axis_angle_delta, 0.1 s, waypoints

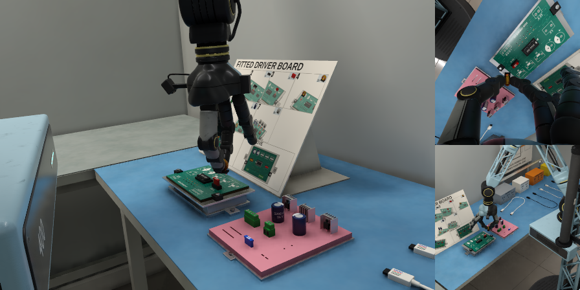R 449 320 889, 2 1 -100, 68 74 2, 6, tips 0 -16 176, 30 110 168, 0 14 178, -30 113 167. Camera 210 -304 1098, 34 90 -27, 93 -37 -7

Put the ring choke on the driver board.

position: -1.4 7.1 -0.1; rotation: 0.03 -0.04 -1.00 17.3; gripper: 0.0; thumb: 0.0 0.3 -0.1; index: 0.0 0.0 0.0; middle: 0.0 -0.4 -0.1; ring: 0.0 0.4 -0.3
